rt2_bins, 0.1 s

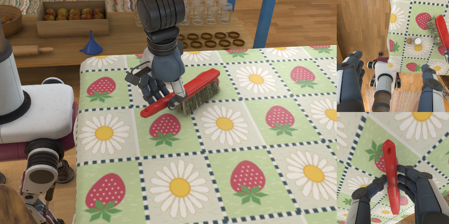R 517 -370 69, 9 11 -99, -64 77 3, 18, tips 0 -20 145, 23 16 147, 0 16 147, -23 16 146. L 528 -56 248, 0 0 -100, 0 -100 0, 126, tips 0 76 145, 23 -74 147, 0 -74 147, -23 -74 147. Camera 395 -1027 581, 15 76 -63, 99 -16 4

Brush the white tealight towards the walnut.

0 128 128 128 128 128 128 210 128 127 128 128 129 128 128 129 128 128 129 128 128 128 128 128 128 128 0 128 128 128 128 128 128 128 128 128 128 128 128
